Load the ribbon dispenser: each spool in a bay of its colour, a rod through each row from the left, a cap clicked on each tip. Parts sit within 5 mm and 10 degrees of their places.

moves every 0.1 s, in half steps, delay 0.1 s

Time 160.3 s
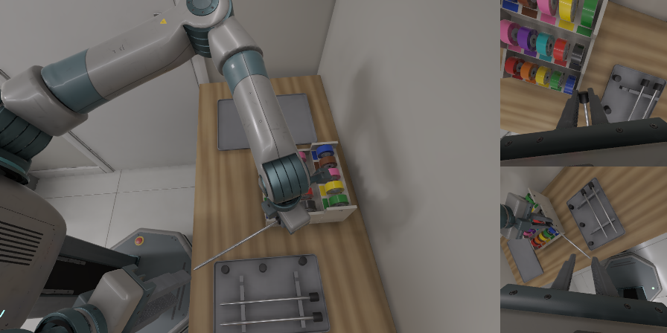C562 R464622254528591530449541424036e462574152 L514660300507600503554499416020e472568375

L432476635500464502500
L434476636500466502500
L440478637502466502500
L444482636502466502500e400510600
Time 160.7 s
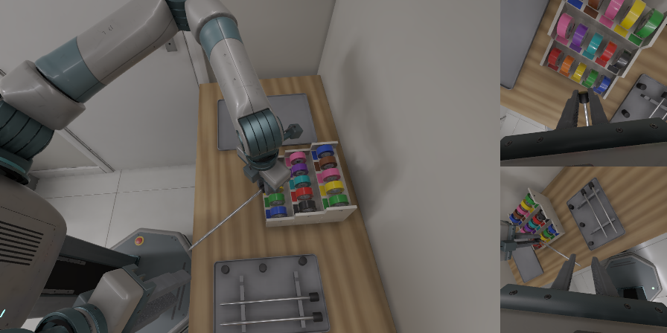C562 R464622254528591530449541424036e462574152 L503656322506600504569499428020e457569394

L449482639502466502500e397514593
L453484640500466502500e392518588
L460486641500466502500
L466490642500466502500
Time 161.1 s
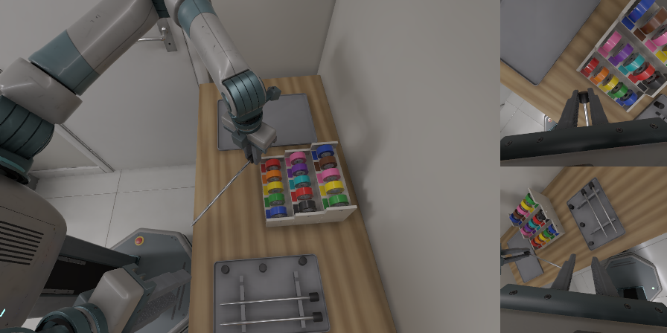C562 R464622254528591530449541424036e462574152 L496653344504600505582499442020e440571409

L475492644502466500500
L481496645502466500500
L488498648502466500500
L495504646502464500500
